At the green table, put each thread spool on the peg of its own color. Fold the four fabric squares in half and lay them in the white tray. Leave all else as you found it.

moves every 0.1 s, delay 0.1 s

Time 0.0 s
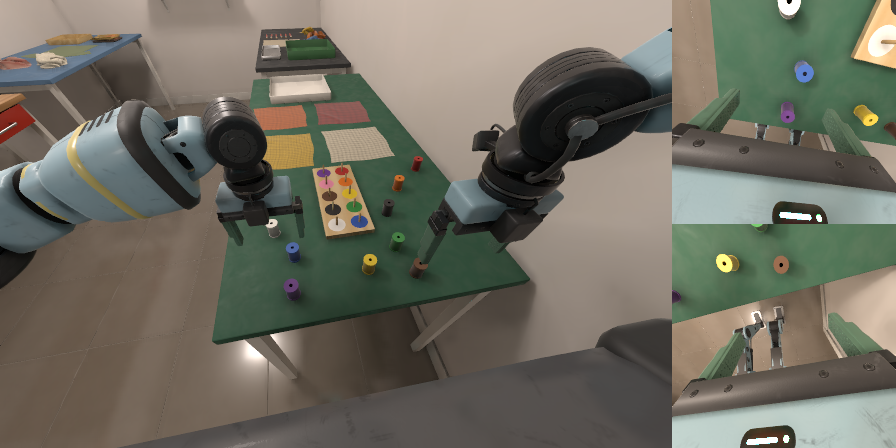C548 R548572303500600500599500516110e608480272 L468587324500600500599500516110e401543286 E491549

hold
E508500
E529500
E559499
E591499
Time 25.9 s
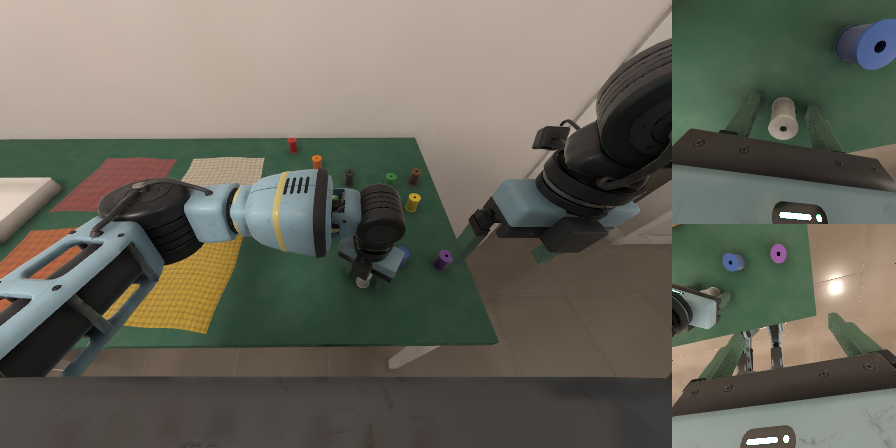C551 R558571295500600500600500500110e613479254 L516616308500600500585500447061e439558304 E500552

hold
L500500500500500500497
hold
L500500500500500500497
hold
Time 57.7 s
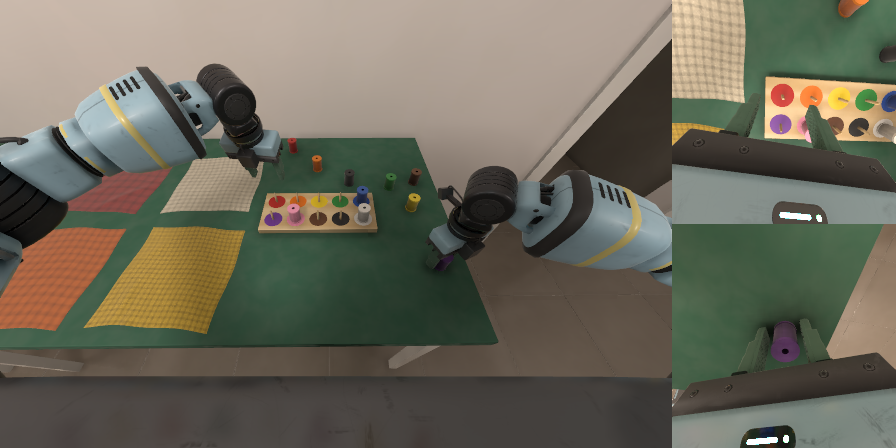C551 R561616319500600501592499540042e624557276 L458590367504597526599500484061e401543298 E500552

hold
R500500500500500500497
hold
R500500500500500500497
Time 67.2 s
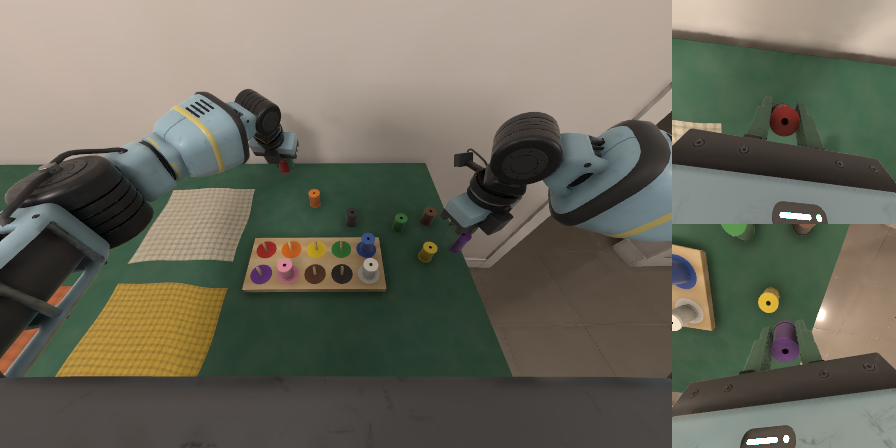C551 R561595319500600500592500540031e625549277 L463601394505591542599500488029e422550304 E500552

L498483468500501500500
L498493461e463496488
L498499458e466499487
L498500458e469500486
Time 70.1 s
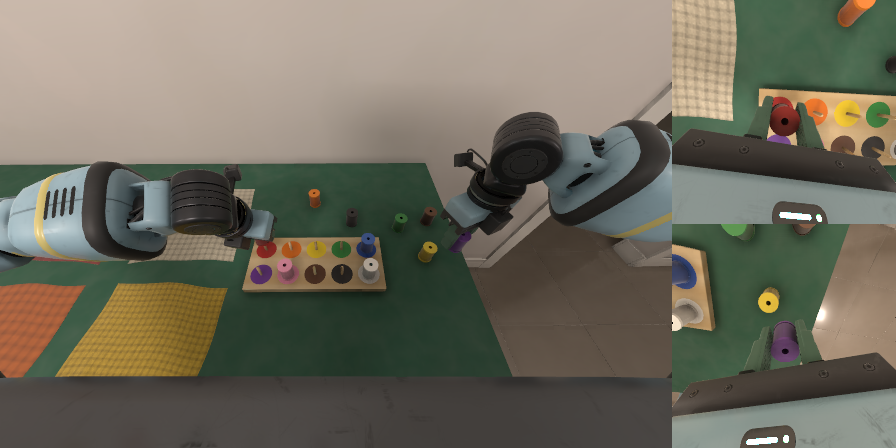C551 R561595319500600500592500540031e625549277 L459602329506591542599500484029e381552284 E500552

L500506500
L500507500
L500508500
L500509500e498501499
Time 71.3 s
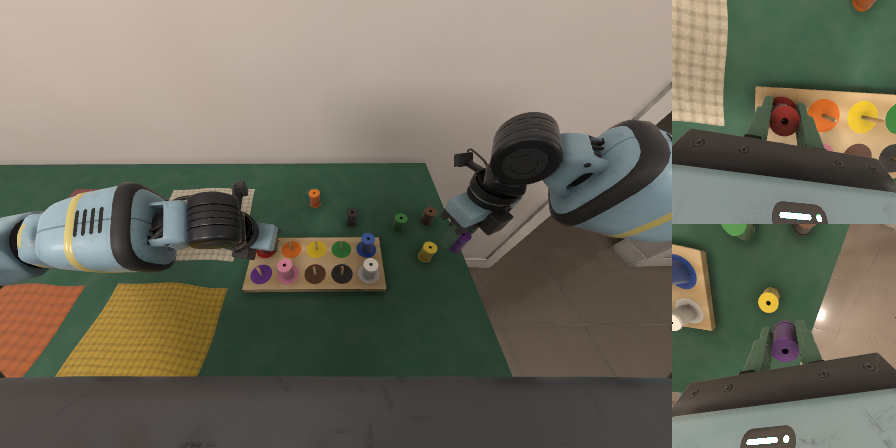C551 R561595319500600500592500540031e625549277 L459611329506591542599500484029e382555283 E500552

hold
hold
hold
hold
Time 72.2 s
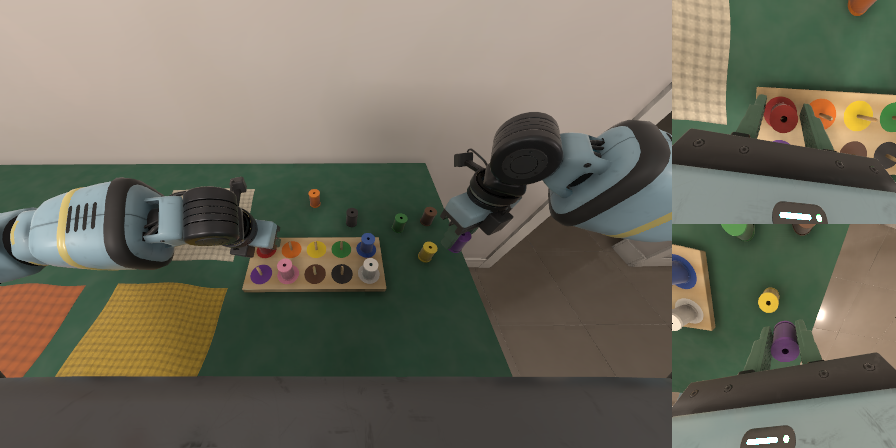C551 R561595319500600500592500540031e625549277 L459609329506591542599500484045e382554284 E500552

L502473502
L506475509497501500500e507484509
L512481518494501501505
L517489526492502502500
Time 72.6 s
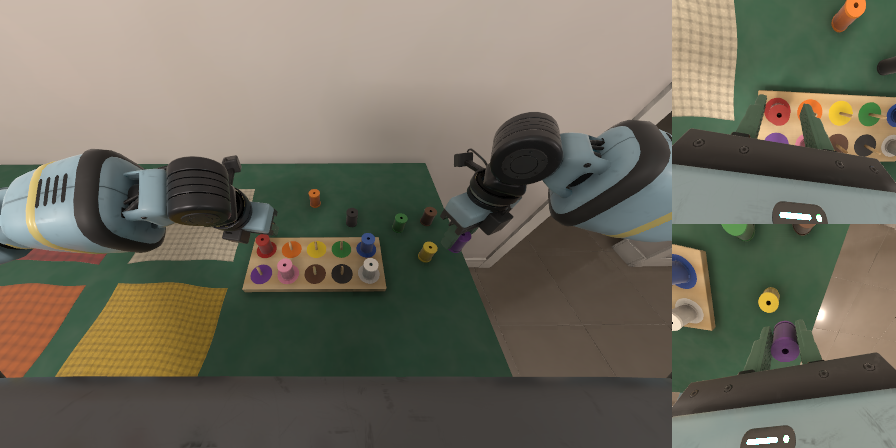C551 R561595319500600500592499540031e625549278 L460597331507591540599500483045e383548286 E500552

L521497530490503502500
L522500532490502502503
L522501533490502502506
L522500534490503502500
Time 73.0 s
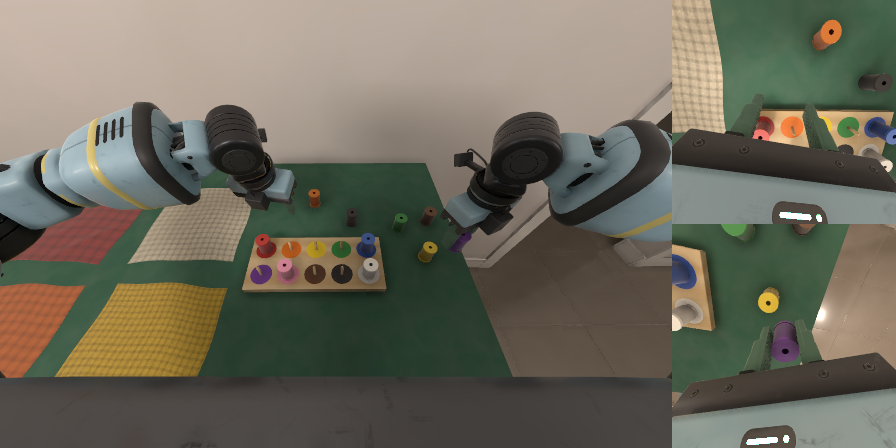C551 R561595319500600500592499540031e625549277 L469594343505596527598501480053e396546295 E500552

L522500533490503502503
L521501531491502502500
L519502530491502502500
L516506525492502502500
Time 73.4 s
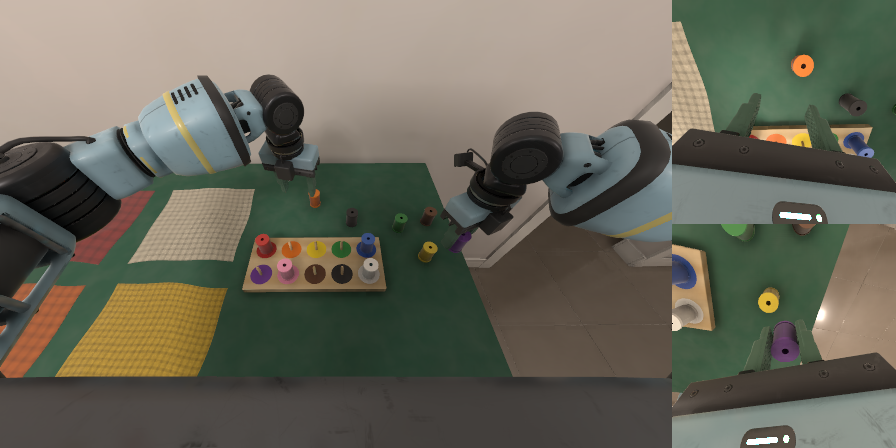C551 R561595319501600500592499540031e625549277 L479594358503599511597500476059e417545304 E500552

L514511521493502502500
L509518515496501502500
L505523509499500501503
L501526505
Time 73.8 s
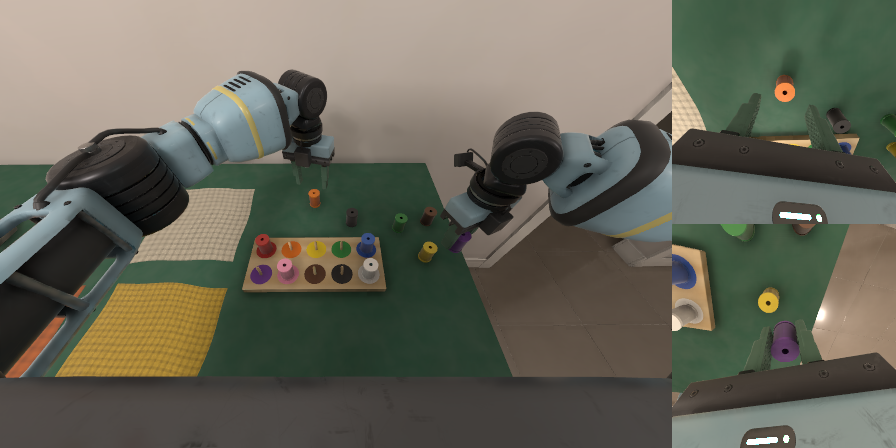C551 R561595319500600500592499540031e625549277 L485598367500600500596500474059e438545306 E500552

L500526503
L500525501
L500522500e503507499
L500517500
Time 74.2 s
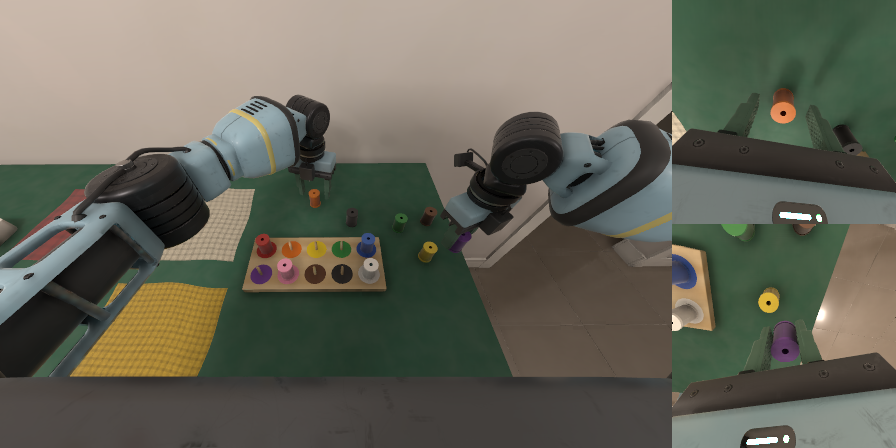C551 R561595319500600500592500540031e625549277 L486609369500600500596500474062e442551305 E500552

L500511500
L500506500
hold
hold
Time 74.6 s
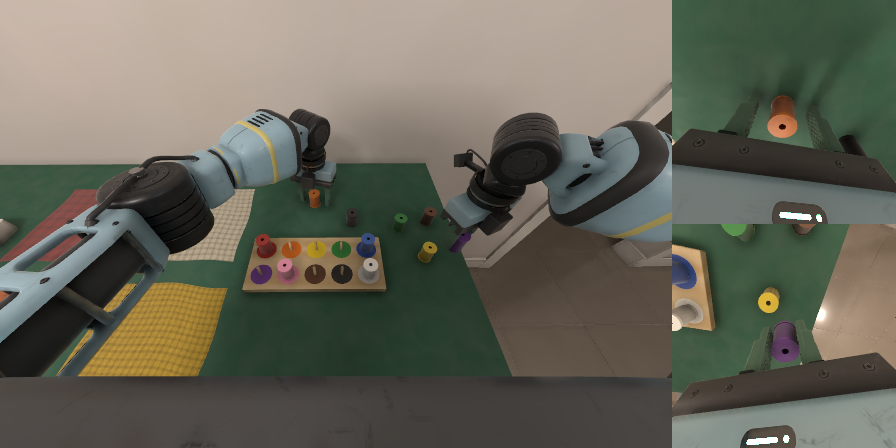C551 R561595319500600500592500540031e625549277 L486615369500600500597500474062e443553305 E500552

L500500500500500500497
hold
hold
L500500500500500500497
hold
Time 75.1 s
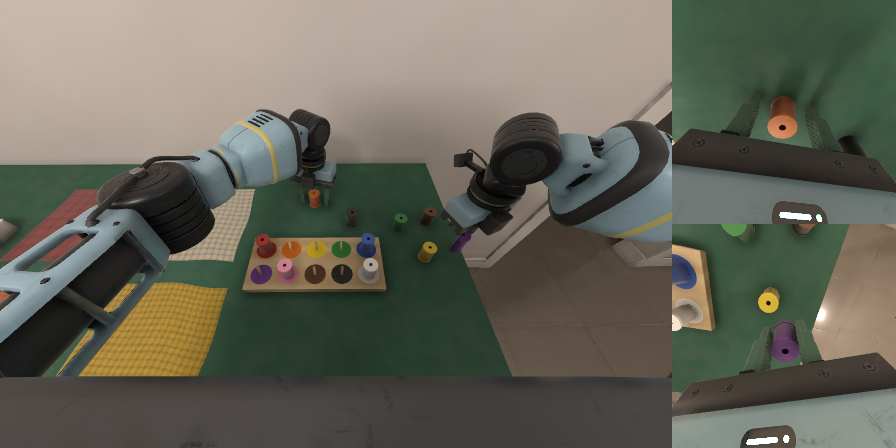C551 R561595319500600500592500540031e625549277 L486615369500600500597500474059e443553305 E500552

L500500500500500500497
hold
L500500500500500500497
hold
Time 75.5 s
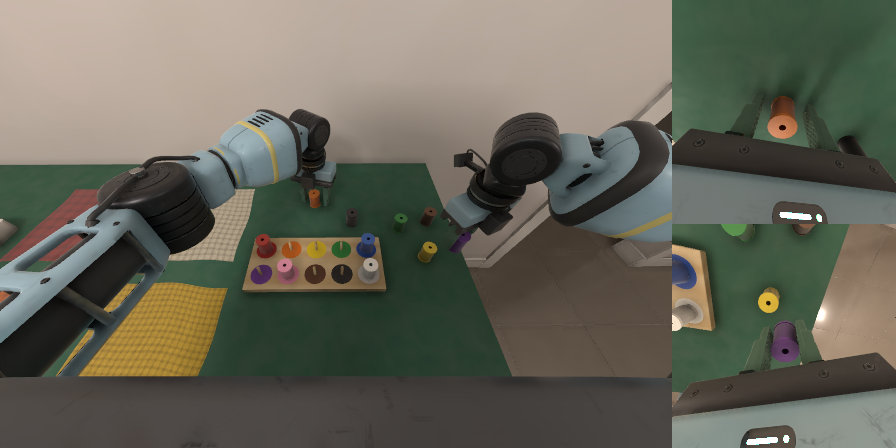C551 R561595319500600500592500540031e625549277 L486615369500600500597500474053e443553305 E500552

L500500500500500500497
hold
L500500500500500500497
hold
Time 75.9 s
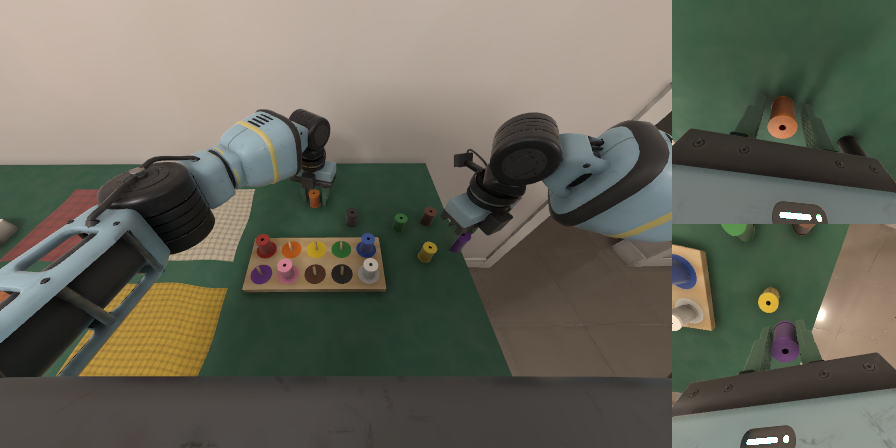C551 R561595319500600500592500540031e625549277 L486615369500600500597500474047e443553305 E500552

L500500500500500500497
hold
L500500500500500500497
hold
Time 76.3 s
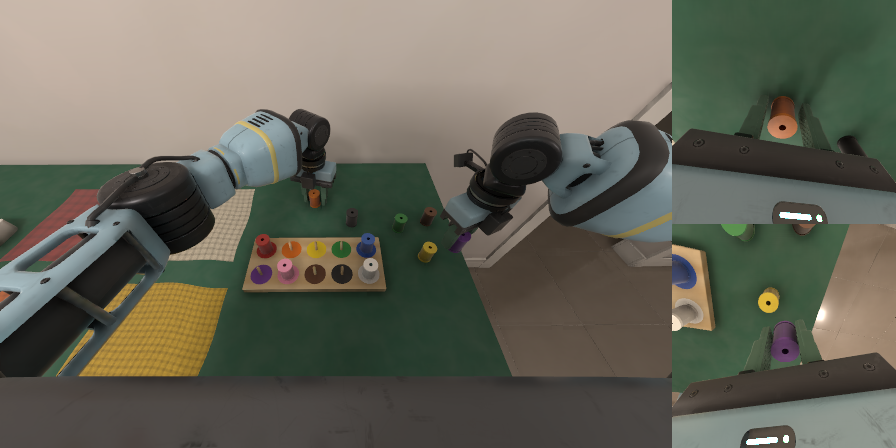C551 R561595319500600500592500540031e625549277 L486615369500600500597500474041e443553305 E500552

L500500500500500500497
hold
L500500500500500500497
hold
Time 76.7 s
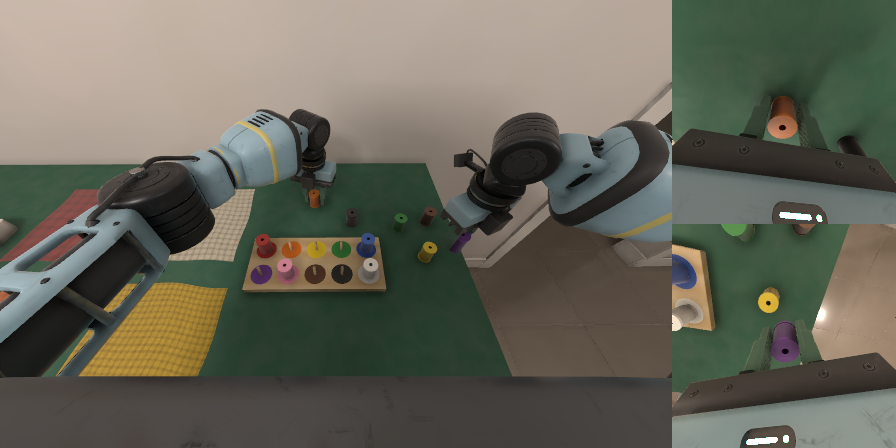C551 R561595319500600500592500540031e625549277 L486615369500600500597500474035e443553305 E500552

L500500500500500500497
hold
L500500500500500500497
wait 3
L500498500
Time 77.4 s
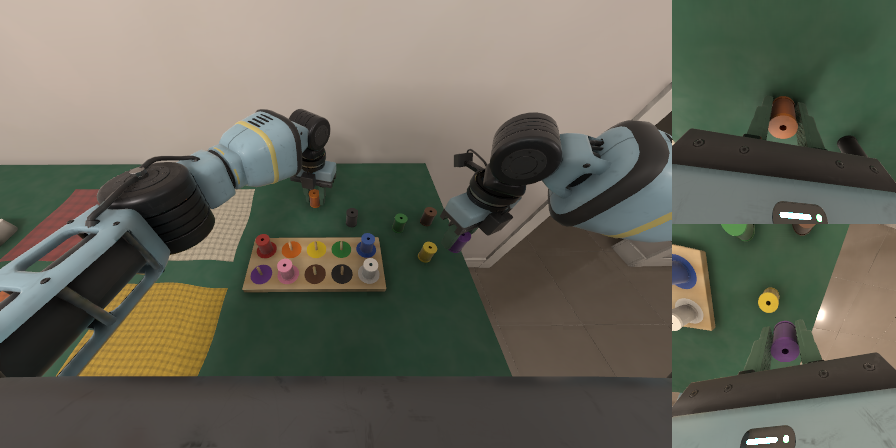C551 R561595319500600500592500540031e625549277 L486615369500600500597500474030e443553305 E500552

L500494500
L500489500
L500484500
L500478500
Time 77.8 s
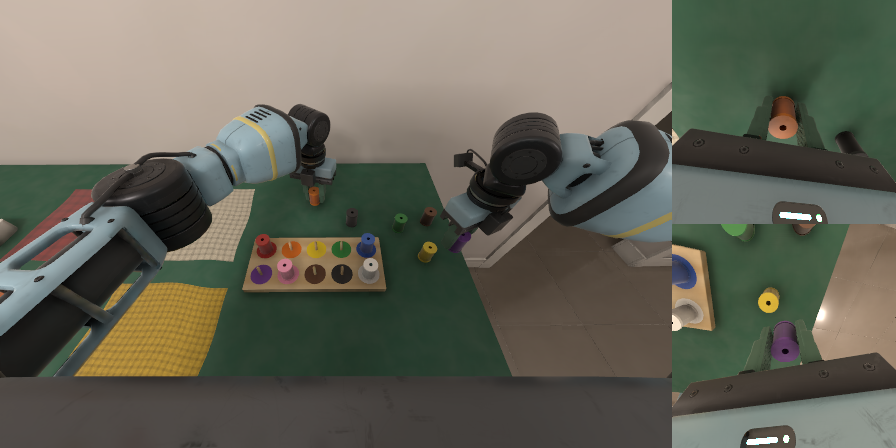C551 R561595319500600500592500540031e625549277 L486612369500600500596500474030e442551305 E500552

L500473499
L498470494
L496470488500501500500
L493478478500503500500
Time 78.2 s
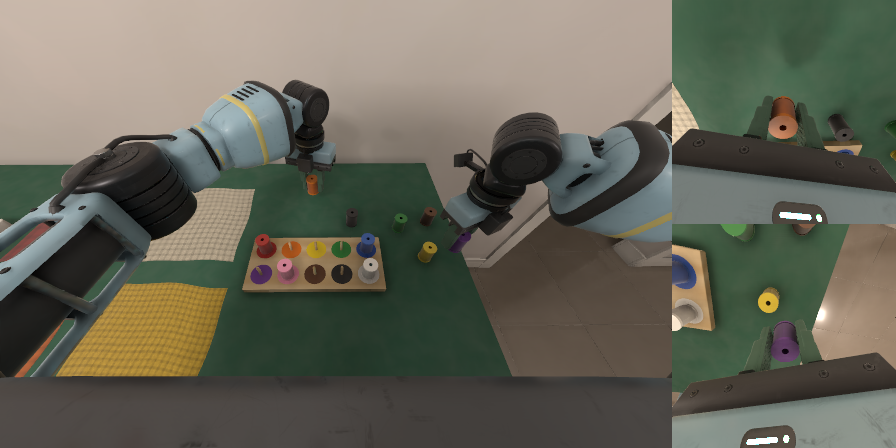C551 R561595319500600500592500540031e625549277 L485600367500600500596500474030e439546306 E500552

L491488468500505500500e460496498
L488497462499506500500e458499495
L488500461499506500500
L489501461499506500500
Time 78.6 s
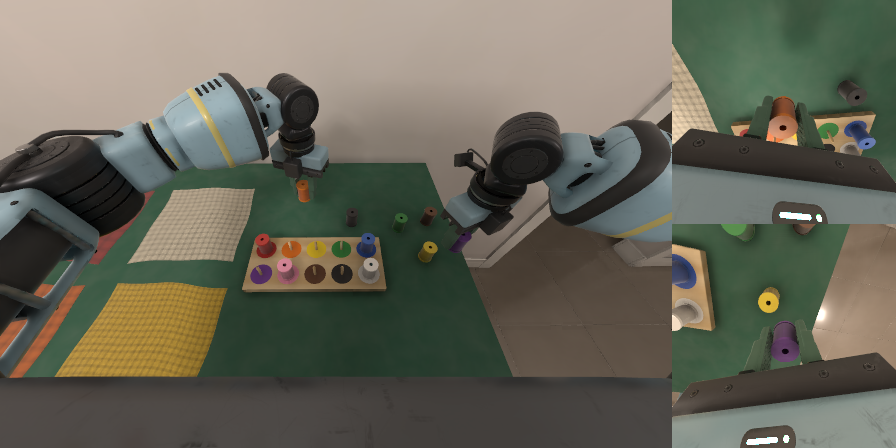C551 R561595319500600500592500540031e625549277 L481595352500600501594500466030e422544305 E500552

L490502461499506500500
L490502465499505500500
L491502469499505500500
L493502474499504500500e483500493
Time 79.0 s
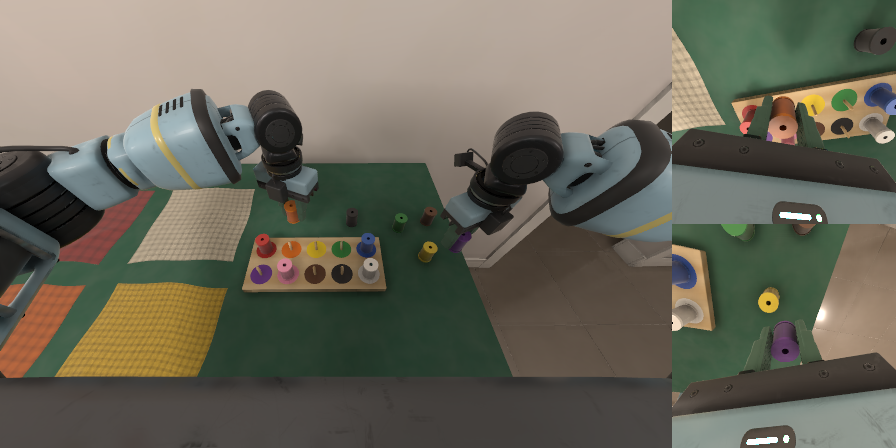C551 R561595319500600500592500540031e625549277 L476595336500600501591500459030e409546301 E500552

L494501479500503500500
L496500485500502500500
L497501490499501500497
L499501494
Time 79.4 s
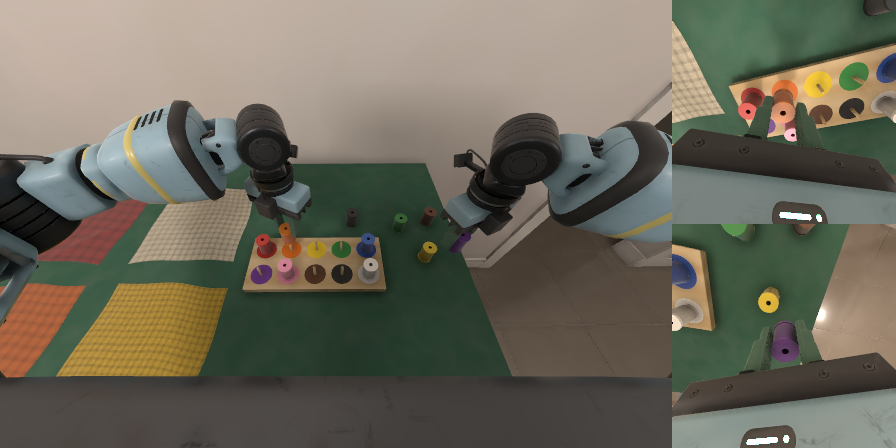C551 R561595319500600500592500540031e625549277 L474596328500600501589501455029e403546299 E500552

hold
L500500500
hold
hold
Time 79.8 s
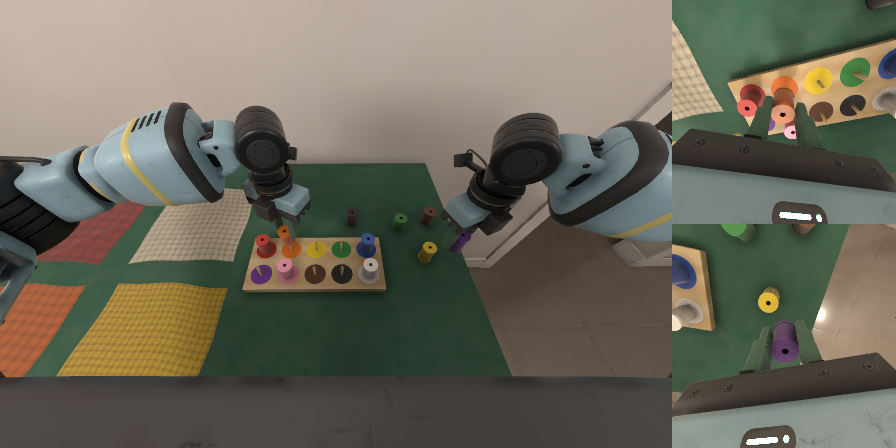C551 R561595319500600500592500540031e625549277 L474596327500600500589500455029e402547298 E500552

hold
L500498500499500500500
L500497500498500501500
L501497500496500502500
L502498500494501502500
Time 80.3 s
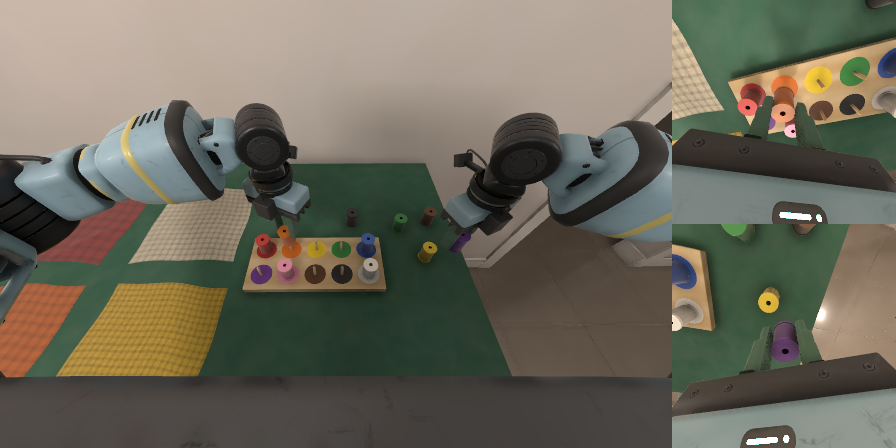C551 R561595319500600500592500540031e625549277 L474595327499600498589500455029e403546298 E500552

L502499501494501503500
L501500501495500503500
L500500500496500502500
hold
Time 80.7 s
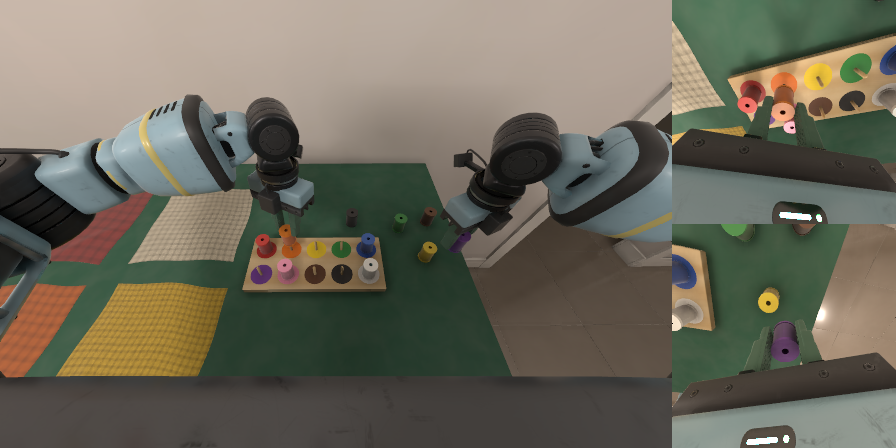C551 R561595319500600500592500540031e625549277 L474595327495599490589500454029e407546300 E500552

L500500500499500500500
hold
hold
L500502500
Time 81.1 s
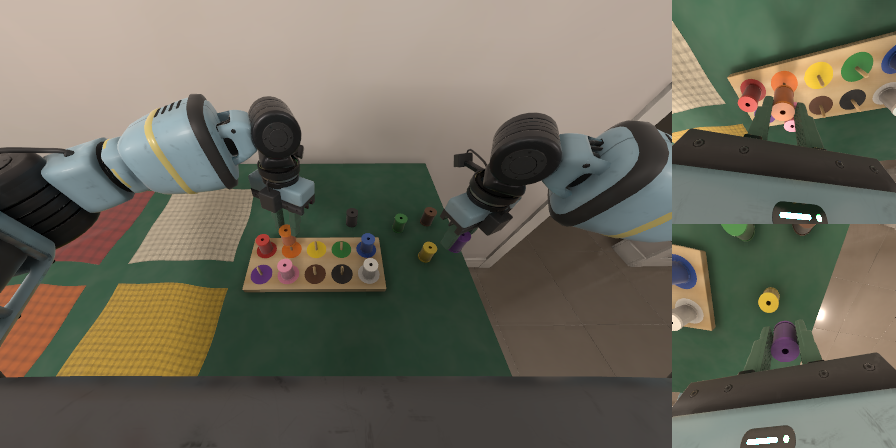C551 R561595319500600500592500540031e625549277 L474595327495599488589499454029e408546301 E500552

L500504500
L500505500
L500506500
L500508500
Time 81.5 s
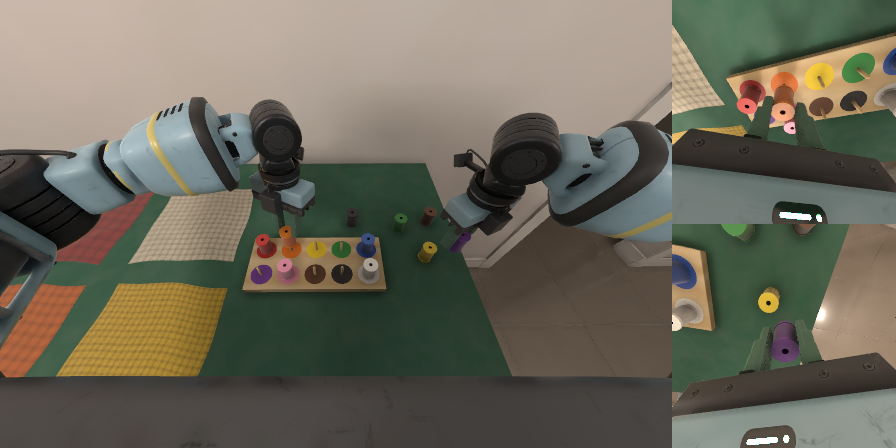C551 R561595319500600500592500540031e625549277 L474596327494599488589499454029e408547300 E500552

L500510500
L500511500
L500511500
L500509500
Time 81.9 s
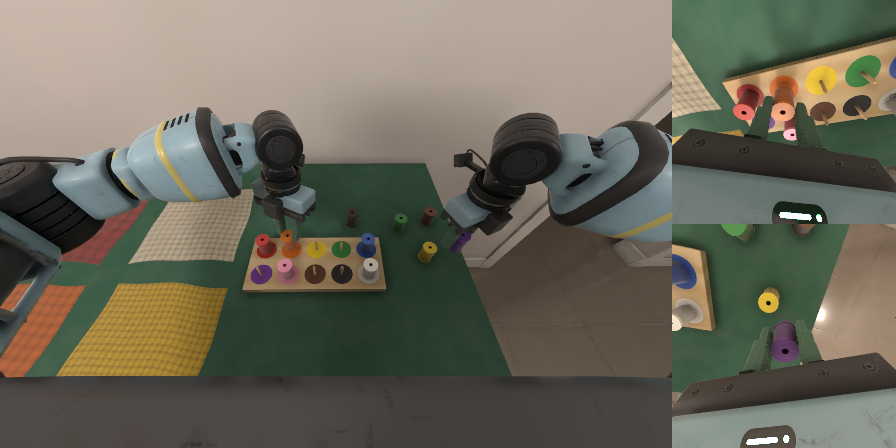C551 R561595319500600500592500540031e625549277 L474600327495599488589499454029e408549300 E500552

L500507500
hold
hold
hold
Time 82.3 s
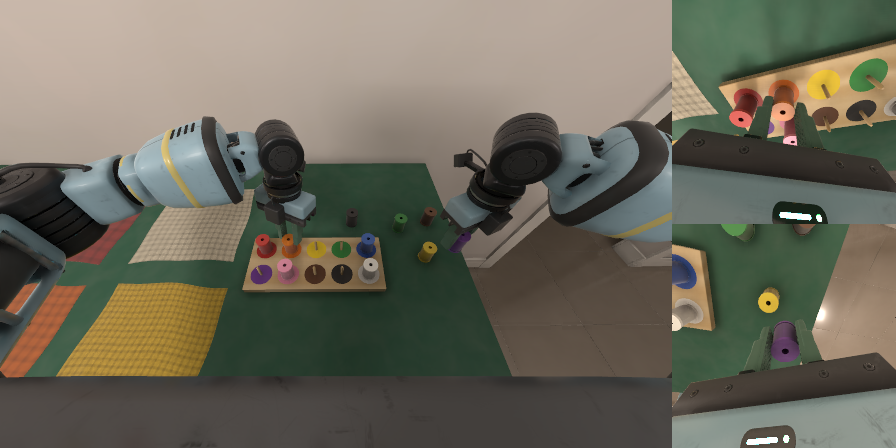C551 R561595319500600500592500540031e625549277 L474604327495599488589499454029e408551300 E500552

L500500500500500500520
hold
hold
hold
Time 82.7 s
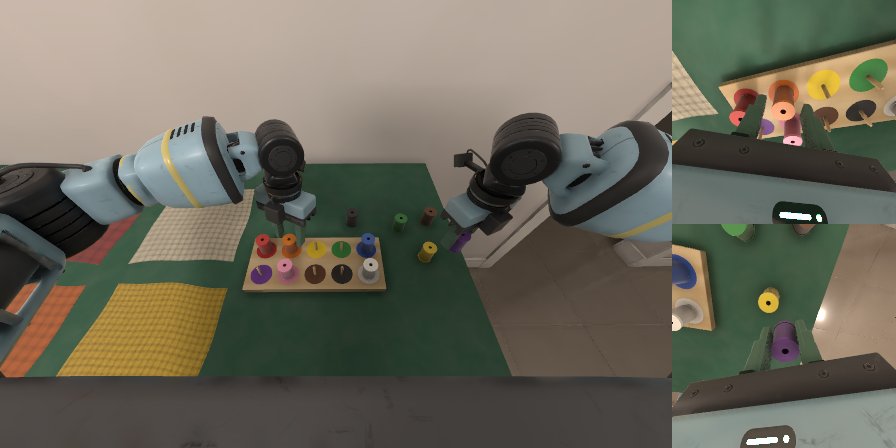C551 R561595319500600500592500540031e625549277 L474604327495599488589499454049e408551300 E500552

L500498500
L500494500
R498500500 L500489500
R495500500 L500484500e499489501
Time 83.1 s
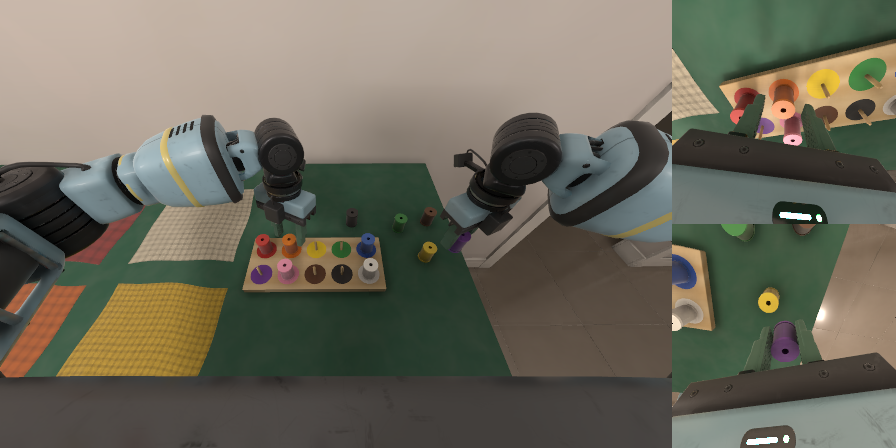C551 R561595319500600500592500540031e625549277 L474602327495599488589499454049e408550300 E500552

R489499499 L495480500500499500500
R484499499500499500500 L487479500501498500500
R477499498 L477483500501496500503
R471498498500499500500 L467490501501494500500
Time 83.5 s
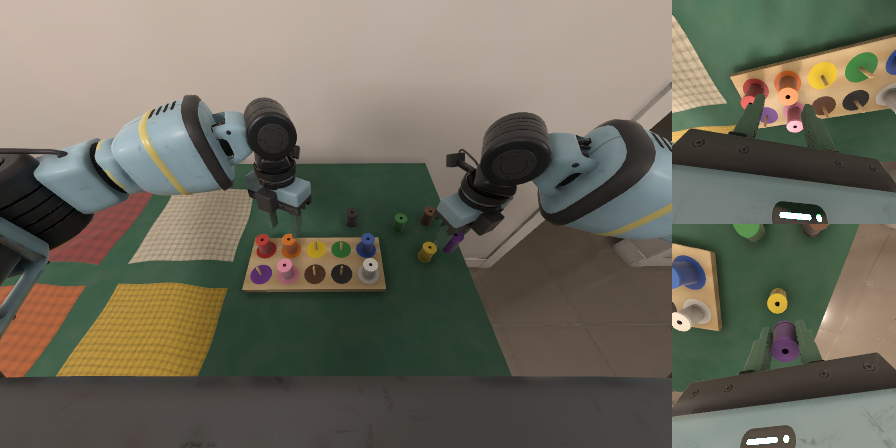C551 R557595318500600500591500540031e622549280 L471594327495599488590500455049e405545300 E500552

R465498498500498500500 L460495501502493500500
R461498498 L458497501502493500500
R459498497500498500500 L458497501502493499500e467496479
R457498497e467499522 L457498501502493499500e468495478
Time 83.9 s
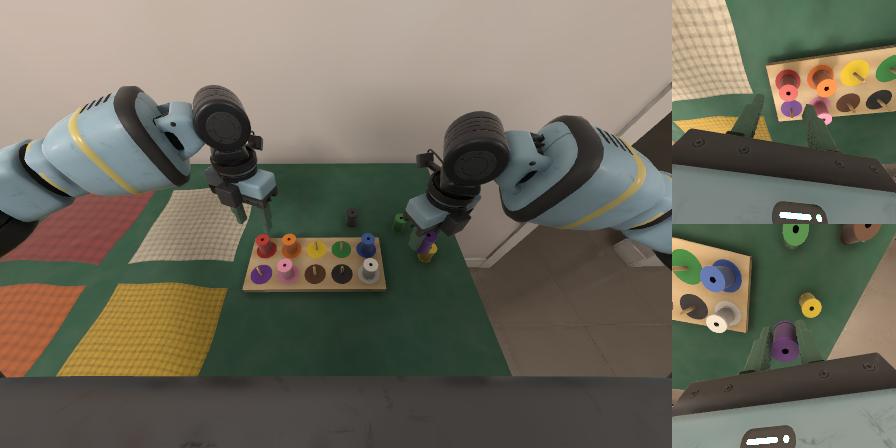C551 R542594318501600500591499542031e612551289 L455591328496599491594500465052e392544293 E500552

R457498497500498501500e466498520 L457497501502493500504
R457498497500498501500e463499518 L458497502502493500500
R457499497500498500500 L459497502502493500500
R457499497500498500500 L458498501502493500500
